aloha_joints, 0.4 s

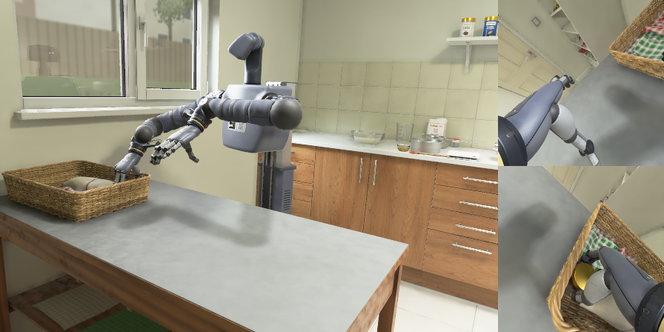R joints 61 39 -74 106 44 -69 47, 544 -108 60, -7 -3 -100, 94 33 -8, 51, tips 15 14 124, 24 80 125, 6 80 125, -10 42 56, -22 42 51. L joints 92 51 -92 131 49 -86 87, 489 163 202, 9 1 -100, -99 -10 -9, 96, tips 15 36 106, 21 -130 107, 4 -130 108, -13 -131 104, -30 -124 84. Torso joints 682. Base. Camera 1057 1263 463, -61 -77 -21, -79 62 4
[1.611, 0.887, -1.598, 2.285, 0.859, -1.510, 1.525, 1.00, 0.015, 0.036, 0.106, 0.021, -0.130, 0.107, 0.004, -0.130, 0.108, -0.013, -0.131, 0.104, -0.030, -0.124, 0.084, 1.062, 0.685, -1.294, 1.844, 0.777, -1.212, 0.818, 0.53, 0.015, 0.014, 0.124, 0.024, 0.080, 0.125, 0.006, 0.080, 0.125, -0.010, 0.042, 0.056, -0.022, 0.042, 0.051, 0.682, 0.000, 0.000, 0.000]

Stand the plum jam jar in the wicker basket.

[1.612, 0.886, -1.598, 2.284, 0.860, -1.510, 1.525, 1.00, 0.016, 0.036, 0.106, 0.021, -0.129, 0.107, 0.004, -0.130, 0.108, -0.013, -0.131, 0.104, -0.030, -0.125, 0.083, 1.062, 0.682, -1.293, 1.837, 0.786, -1.219, 0.820, 0.56, 0.015, 0.012, 0.124, 0.024, 0.082, 0.125, 0.006, 0.082, 0.125, -0.010, 0.042, 0.057, -0.022, 0.042, 0.051, 0.681, 0.000, 0.000, 0.000]
